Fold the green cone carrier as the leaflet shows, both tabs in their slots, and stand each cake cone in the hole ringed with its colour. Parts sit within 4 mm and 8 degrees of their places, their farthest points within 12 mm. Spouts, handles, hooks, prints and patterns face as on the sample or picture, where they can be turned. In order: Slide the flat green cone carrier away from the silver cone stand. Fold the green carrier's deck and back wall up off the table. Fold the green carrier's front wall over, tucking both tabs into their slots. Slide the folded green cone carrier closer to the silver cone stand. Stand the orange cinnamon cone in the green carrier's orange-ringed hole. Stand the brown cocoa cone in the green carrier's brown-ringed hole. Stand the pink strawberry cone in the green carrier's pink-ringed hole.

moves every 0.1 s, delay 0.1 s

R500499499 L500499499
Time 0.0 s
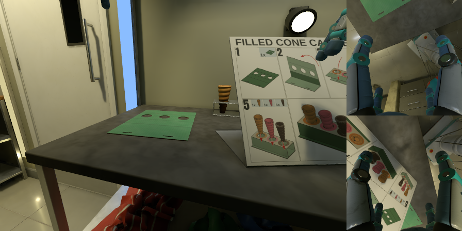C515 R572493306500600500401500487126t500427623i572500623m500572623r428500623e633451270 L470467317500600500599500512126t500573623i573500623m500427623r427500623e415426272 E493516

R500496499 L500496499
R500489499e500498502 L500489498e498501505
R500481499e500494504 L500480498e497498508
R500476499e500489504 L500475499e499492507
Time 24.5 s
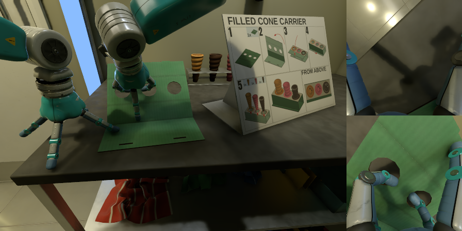C531 R472544357488571569598500517029t500478612i590500614m500520612r407500612e543474332 L438563325492600501483498599126t500605599i604500600m500396600r394500598e421485260 E470532

R502489488518500503500e490500497
R502490488518500503500e487501496
R502491487517500503500e485500495
R501492488516500502500e481498493 Lr505500506
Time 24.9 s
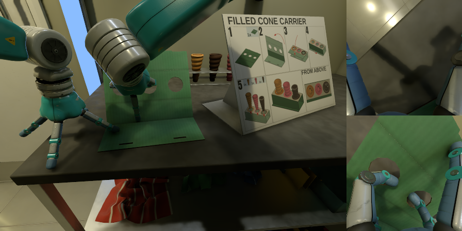C531 R473539351485550585598500517029t500478612i590500614m500520612r409500613e538474331 L438563325493600501483498599126t500605599i604500600m500396600r394500598e421484260 E470532

R501493490513500502500e480495492
R500496496e485489494
R499499505497500500500e495488498
R498501511490500498500e507489503
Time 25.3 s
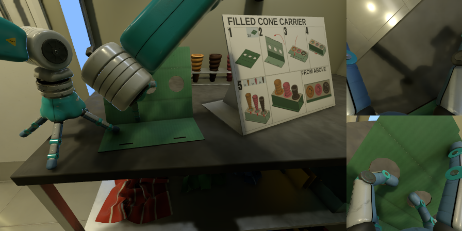C531 R474538349484540590598500518029t500478612i589500614m500520612r409500613e532472328 L438564325492600501483498599126t500605599i604500600m500396600r394500598e421485260 E470532

R498503514486500497500e512490505
R498505515484500497500
R498506515484500497500 Lr506500507
R498507514484500497500
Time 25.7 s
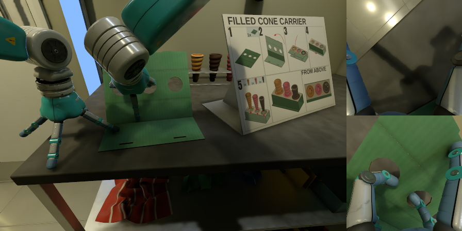C531 R473541354486562578598500518029t500478612i589500614m500520612r410500614e537467330 L438563325493600501483498599126t500605599i604500600m500396600r394500598e421485260 E470532

R498508514483500497500
R498510513483500497500
R499511512484500497500e508509503
R499511511485500498500t500506496i497500502m500491494r502500502e505509502
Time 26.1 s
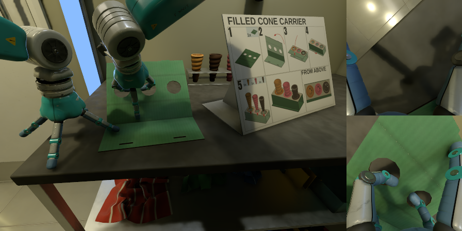C531 R472545359490579560598499517029t500478612i589500614m500520612r410500614e541468332 L438563325492600501483498599126t500605599i604500600m500396600r394500598e421484260 E470532

R499510509487500498500t500500501i501500500m500499500r499500500e504508501 Lr506500508
R499507506491500499500t500498500i501500500m500502500e501504500
Rt500497500m500503500e501502500 Lr507500508
R500498499t500496499i500500499m500505500
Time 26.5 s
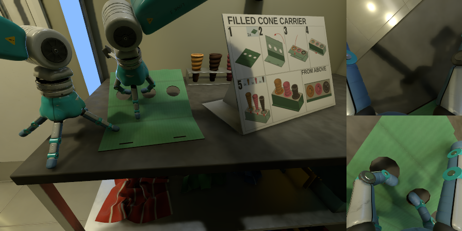C531 R471548361491586550598500517032t500476612i591500614m500521612r410500614e541470332 L438563325492600501483498599126t500605599i604500600m500396600r394500598e421485260 E470532

R501491494t500493499i502500498m500509499r498500498
R503484494498503501500t500494499i503500497m500509499r495500496 Lr507500509
R504480499495508502500i507500494r496500497
R505482507493513503500m500503500
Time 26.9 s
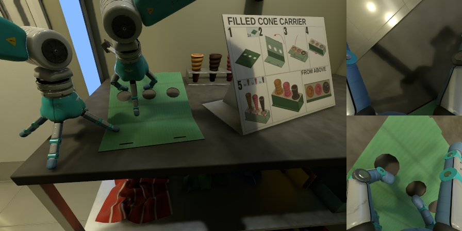C531 R473542359493588547599502512047t500469611i590500614m500530611r409500613e543466332 L438563325492600501483498599126t500605599i604500600m500396600r394500598e421485260 E470532

R505486513490516504500r496500497 Lr508500509
R506489518489519505500i505500495r496500497
R506490519489520505500i503500497
R506491519489519504500i503500497
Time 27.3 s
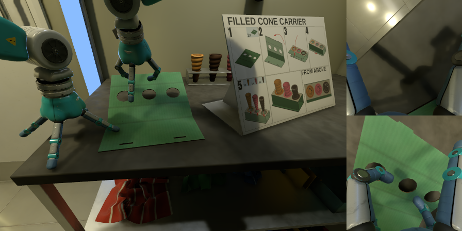C531 R475537365498594535598509483048t500469611i593500611m500531611r405500610e544466332 L438563325492600501483498599126t500605599i604500600m500396600r394500598e421485260 E470532

R506491519489519505500
R506490519489519505500r499500499 Lr509500510
R506490519489519505500
R505492515491516504500
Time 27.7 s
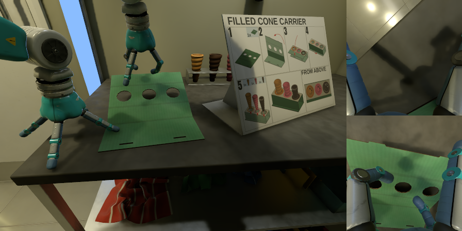C531 R478533372499598521590510458048t500469611i593500611m500531611r404500609e544467332 L438563325492600501483498599126t500605599i604500600m500396600r394500598e421485260 E470532

R504494511493512503500
R502496508496507501500
hold
R500500501500500500500
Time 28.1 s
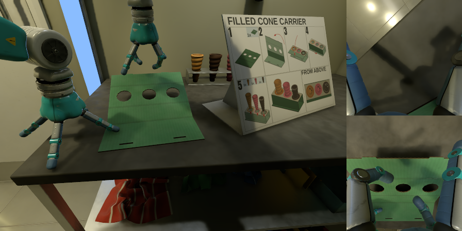C531 R479531376498599512582509443048t500469611i593500611m500531611r404500609e541468332 L438563325492600501483498599126t500605599i604500600m500396600r394500598e421485260 E470532

Lr510500511
R500500501
hold
hold
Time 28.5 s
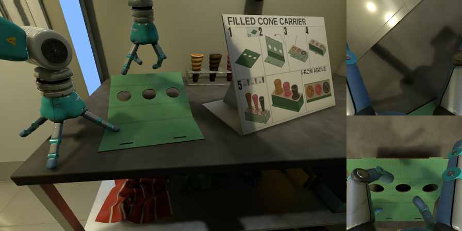C531 R479531376498599512582509444048t500469611i593500611m500531611r404500609e541468332 L438563325492600501483498599126t500605599i604500600m500396600r394500598e421485260 E470532

R499501502
R498502502
R499501502
Lr511500512
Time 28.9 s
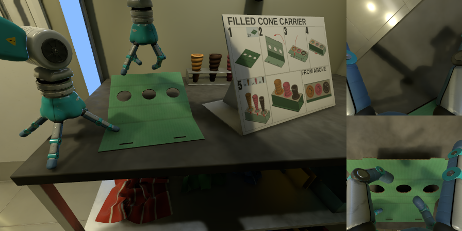C531 R479532376498599512582509444048t500469611i593500611m500531611r404500609e540469331 L438563325492600501483498599126t500605599i604500600m500396600r394500598e421485260 E470532

hold
Ri502500498
Rt500498502i501500499m500502502r501500501
Rt500489509i495500504m500512509r507500506
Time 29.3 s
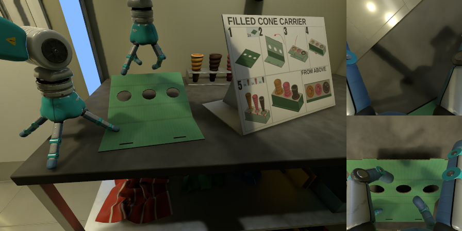C531 R479531376498599512582509444048t500469611i593500612m500531611r404500609e540469331 L438563325492600501483498599126t500605599i604500600m500396600r394500598e421485260 E470532

Rt500477513i488500508m500527513r516500511
Rt500469510i483500510m500534510r520500513
Rt500471503i486500507m500529503r517500509
Rt500481499i493500503m500517499 Lr512500513
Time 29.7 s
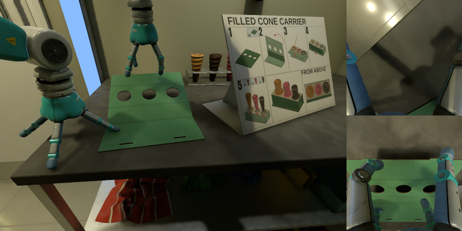C531 R479531376498599512582509444116t500437625i574500624m500566625r422500621e540469331 L438563325492600501483498599126t500605599i604500600m500396600r394500598e421485260 E470532

Ri499500499r505500502
Ri502500498
Ri503500498
R499504503498500500500i504500497
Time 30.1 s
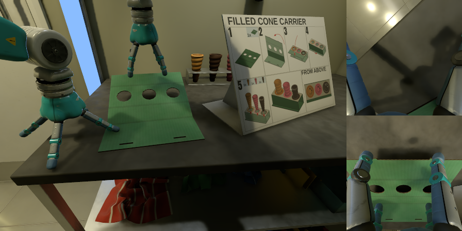C531 R479531377498599512582509444126t500427623i568500626m500573623r427500623e540469331 L438563325492600501483498599126t500605599i604500600m500396600r394500598e421485260 E470532

R498509506494500499500i504500497
R497513510492500498500i504500497 Lr513500513
R498514508492500499500t500504500i500500497m500496500r504500500
R499517503t500512500i492500497m500488500r512500500
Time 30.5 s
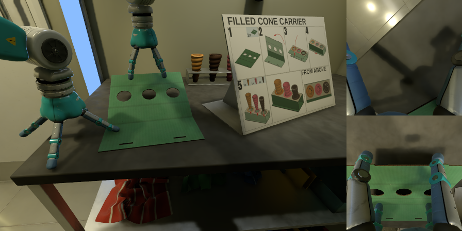C531 R478536379499600502582502443126t500428624i569500626m500572624r428500623e528475326 L438563325493600501483498599126t500605599i604500600m500396600r395500598e421485260 E470532

R501519501i492500497r512500500 Lr513500513
R501517501500500499500t500510499i495500497m500490499r511500499 Lr513500513
R500511501t500507499i492500498m500490499r511500499
R499505499t500506500i490500500m500489500r512500500
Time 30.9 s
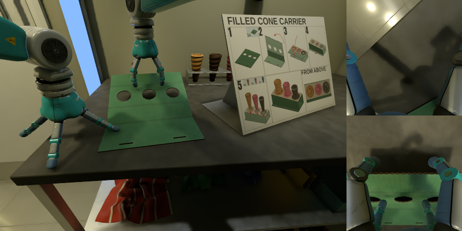C531 R478543379500600501582501443101t500442623i558500623m500557623r444500623e523480323 L438563325493600501483498599126t500605599i604500600m500396600r395500599e421485260 E470532

R501502500t500505500i488500500m500488500r513500500
Rt500506500i488500500m500488500r513500500
Rt500507500i488500500m500488500r512500500
R500500501501500500500t500495500i501500500m500488500r512500500
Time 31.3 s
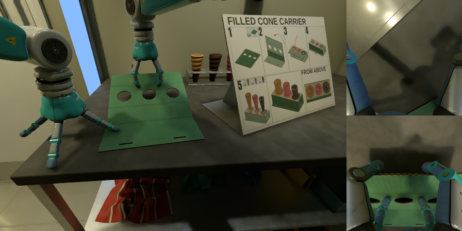C531 R478544379500600501582501443082t500448623i546500623m500544623r457500623e525480324 L438563325493600501483498599126t500605599i604500600m500396600r395500599e421485260 E470532

R500500500504500501500i504500500m500488500r512500500
R500500500507500501500m500488500r512500500
R501498500510500502500m500488500r512500500
R500497499514500502500m500487500r512500500
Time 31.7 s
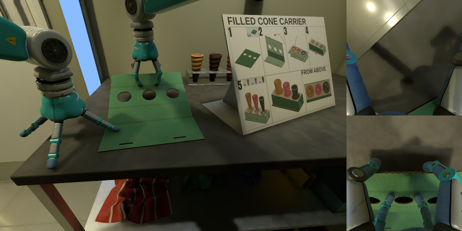C531 R478543378498599511582508444078t500442623i550500623m500533624r467500624e535476329 L438563325493600501483498599126t500605599i604500600m500396600r395500599e421485260 E470532

R501497498517500503500m500487500r513500500 L497515495r513500514
R501497496518500503500i500500499m500486499r514500499
R500496496518500503500t500516500i486500499m500486494r513500495
R500496496518500503500t500526498i470500496m500475487r523500488
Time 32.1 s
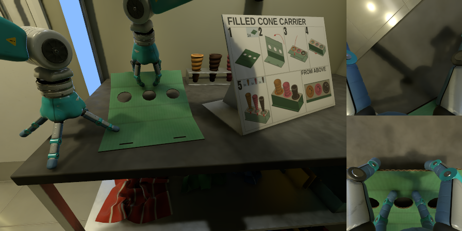C531 R478542377494593535582525448071t500443623i552500623m500528625r473500625e546470333 L438563325492600501483498599126t500605599i604500600m500396600r394500598e421485260 E470532

R501497496519501504500t500533496i461500492m500467480r532500480
R501500494518500503500m500479488r524500486
R500502491517500502500t500526493i468500488m500488497r517500494 Lr514500515
R500504489518500502500t500522493i476500491m500484494r517500494e499501500
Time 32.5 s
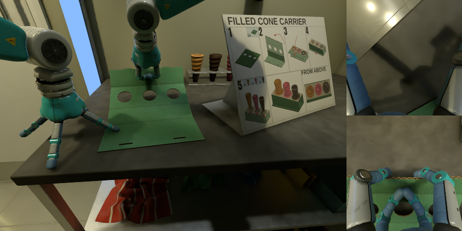C531 R479539375489580559580543457025t500467621i526500620m500505614r493500614e550467334 L438564325493600501483498599126t500605599i604500600m500396600r394500598e421485260 E470532

R501504491519500503500t500519494i479500492m500482493r519500492e495502499
R500503494519500503500t500517494i482500492m500479488r521500488e494507499
R500502496519500503500i481500491m500478486r522500486 Lr515500515
R501505497519500503500t500515494m500478486r523500485
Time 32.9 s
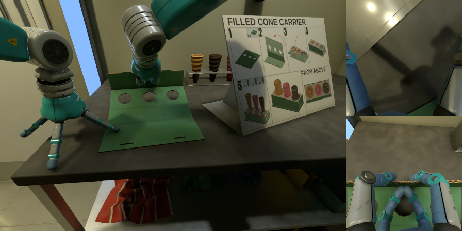C531 R479541371485561578577556470017t500474620i521500620m500505618r494500618e548470334 L438564325492600501483498598126t500605599i604500600m500396600r394500598e421485260 E470532

R501504498520500503500
R501504498520500503500
R501505498520501503500e478509494 Lr516500516
R501505499520501503500e464496489
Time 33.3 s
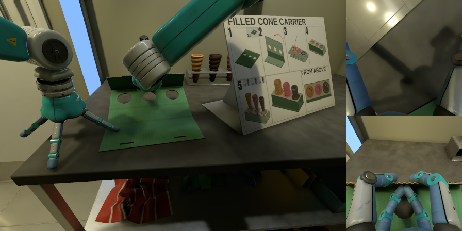C531 R480542369483538591574566487015t500476620i521500620m500504619r494500620e543475332 L438563325492600501483498598126t500605599i604500600m500396600r394500598e421485260 E470532

R500503500518500502500e460494486
R500499503507500501500
R500496506495501499500
R499494509487501497500i482500490m500478484r523500483e508480503
